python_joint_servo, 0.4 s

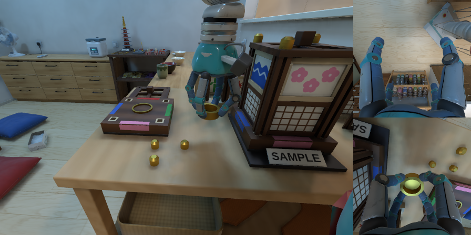R joints 68 83 -75 135 84 -75 52, 329 -308 80, 1 0 -100, 97 26 1, 40, tips 0 -27 123, 27 0 123, 0 27 123, -27 0 123. L joints 113 99 -82 118 -60 102 -46, 336 381 332, 0 0 -100, 0 -100 0, 126, tips 0 73 123, 73 0 123, 0 -73 123, -73 0 123. Torso joints 393. Base. Head -41 30. Camera 145 -59 230, 66 -57 -50, -65 -76 0
right.servo_j([1.190, 1.451, -1.314, 2.353, 1.469, -1.313, 0.914])
right.gripper.move(0.040)
right.move_thumb(0.000, -0.027, 0.123)
right.move_index(0.027, 0.000, 0.123)
right.move_middle(0.000, 0.027, 0.123)
right.move_ring(-0.027, 0.000, 0.123)
left.servo_j([1.971, 1.735, -1.437, 2.055, -1.049, 1.775, -0.805])
left.gripper.move(0.126)
left.move_thumb(0.000, 0.073, 0.123)
left.move_index(0.073, 0.000, 0.123)
left.move_middle(0.000, -0.073, 0.123)
left.move_ring(-0.073, 0.000, 0.123)
torso.move(0.393)
base.move(0.000, 0.000, 0.000)
head.move(-0.711, 0.522)

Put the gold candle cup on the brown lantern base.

right.servo_j([1.284, 1.227, -1.283, 2.046, 1.542, -1.407, 0.826])
right.gripper.move(0.025)
right.move_thumb(0.000, -0.011, 0.115)
right.move_index(0.002, 0.000, 0.111)
right.move_middle(0.000, 0.003, 0.112)
right.move_ring(-0.002, 0.000, 0.111)
